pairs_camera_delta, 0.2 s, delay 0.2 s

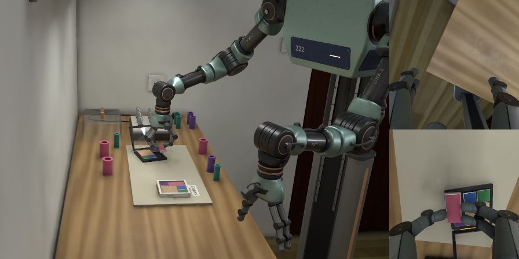R -136 74 1796, -7 94 32, -93 5 -37, 22, tips 0 -21 129, 12 18 131, -12 18 130. L 163 244 1087, -7 94 33, -59 -30 75, 126, tips 0 75 145, 12 -74 147, -12 -74 147. Base. Camera 717, 7 -94 -33

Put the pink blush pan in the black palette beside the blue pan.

R: position x=-11 y=+14 z=+9 rotation rx=+0.4 ry=-4.9 rz=-1.7 grip=-15 thumb thumb_x=+0 thumb_y=+4 thumb_z=-2 index index_x=+0 index_y=-5 index_z=-2 middle middle_x=+0 middle_y=-4 middle_z=-1 | L: position x=+0 y=+0 z=+0 | base forward=+0 left=+0 turn_left=+0.0
